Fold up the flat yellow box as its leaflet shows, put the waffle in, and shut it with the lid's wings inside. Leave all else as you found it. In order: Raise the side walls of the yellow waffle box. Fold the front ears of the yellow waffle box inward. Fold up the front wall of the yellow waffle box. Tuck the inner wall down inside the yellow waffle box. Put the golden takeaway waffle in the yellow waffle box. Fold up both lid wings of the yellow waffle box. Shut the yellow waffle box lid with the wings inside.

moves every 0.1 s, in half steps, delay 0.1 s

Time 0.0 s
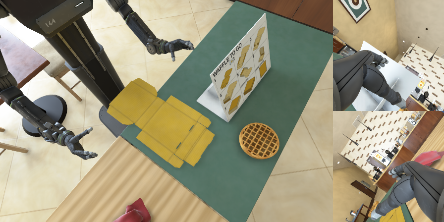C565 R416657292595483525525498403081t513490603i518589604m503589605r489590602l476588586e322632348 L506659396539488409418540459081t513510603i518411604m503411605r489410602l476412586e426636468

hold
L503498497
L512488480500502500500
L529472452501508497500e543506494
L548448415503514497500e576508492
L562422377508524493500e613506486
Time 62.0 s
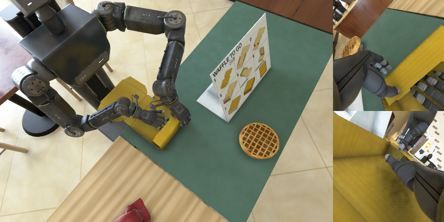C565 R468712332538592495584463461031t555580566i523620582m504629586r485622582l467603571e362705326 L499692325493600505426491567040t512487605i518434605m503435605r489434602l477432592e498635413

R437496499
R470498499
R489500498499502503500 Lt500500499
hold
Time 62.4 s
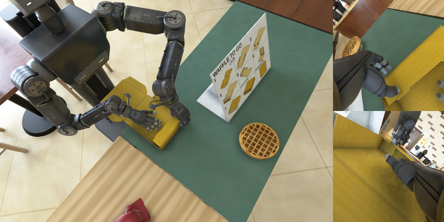C565 R460712332537593494583464457031t555580566i523620582m504629586r485622582l467603571e355705328 L499692325493600505426491567040t512487605i518434605m503435605r489434602l477432592e498635413

hold
Lt500499500
R500494500
R500464489502500499500 L499504503502500499500t500499501
R503430475503500497500 L499508503504500500500
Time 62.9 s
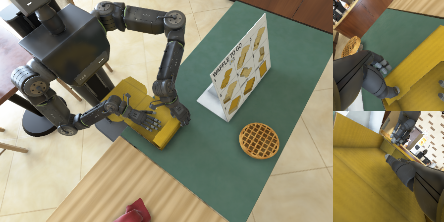C565 R460711332537593494583464457031t555580566i523620582m504629586r485622582l467603571e355705328 L499692325493600505426491567040t512487604i518434605m503435605r489434602l477432592e498635413

R506414448505500496500 L499514503
R509416424505500496500e535482435 L499516503
R511434401505500496500 L497518503500500500500t500499500
R513446390505500496500 L497516503497500497500
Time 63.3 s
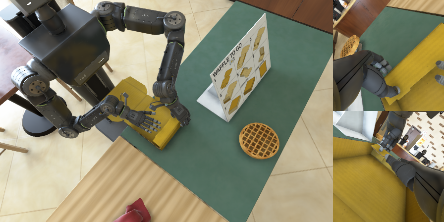C565 R461700325538592495582464456031t555580566i523620582m504629586r485622582l467603571e360704322 L499693325492599507426490567040t513487605i518434605m503435605r489434602l477432592e498636412

R513450383505500496500 L496516506496500495500
R511452391505500496500 L496514506493500494500
R507462420 L496512506
L497510503
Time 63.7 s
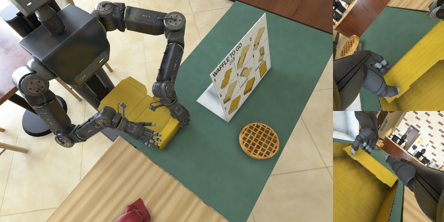C565 R464692308540592498582464456031t555580566i523620582m504629586r485622582l467603571e362699310 L498695325494600505426492567039t512486604i518434605m503435605r489434602l477432592e498637413

hold
R500496496499502498500
Lt500501500
hold
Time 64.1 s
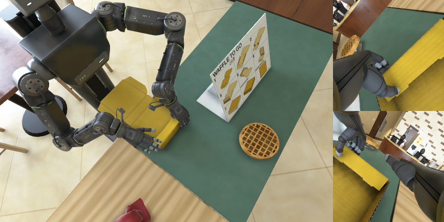C565 R464689302540591499582463455031t555580566i523620582m504629586r485622582l467603571e363697307 L498695325495600504426494567039t512486604i518434605m503435605r489434602l477432592e498638413

hold
hold
Lt501500501
hold
R501500502
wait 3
L496510506491502488500i500503500m500502500r500503500l500502500
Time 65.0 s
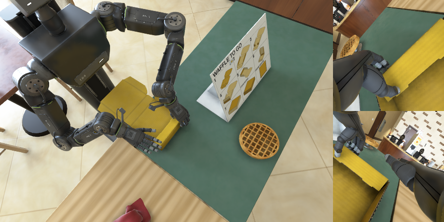C565 R465690302541591499581463455031t555580566i523620582m504629586r485622582l467603571e363697307 L498696325495600504426494567040t512487605i518434605m503435605r489434602l477432592e498638413

L493516509481502478500i500505500m500505500r500505500l500504500
L493522509474502472500t500499499r500505500
L496526506471502470500t500500499i500499500m500505500r500505500l500504500e500528522
L497528503474502472500t500491499i499504500m500501500l500504500e498532518
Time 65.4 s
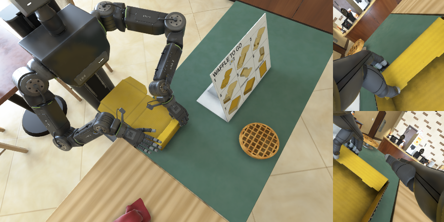C565 R464690302541591499581463455031t555580566i523620582m504629586r485622582l467603571e363697307 L498697326508599493427510568038t513488604i518436605m503437605r489438602l477436592e498641417

L498526501475502475500r500501500
L502524499479500480500r500502499
L506524498485500484500t501493500l500500499
L509524496489500489500t501491500i500505499m500503499r501502499
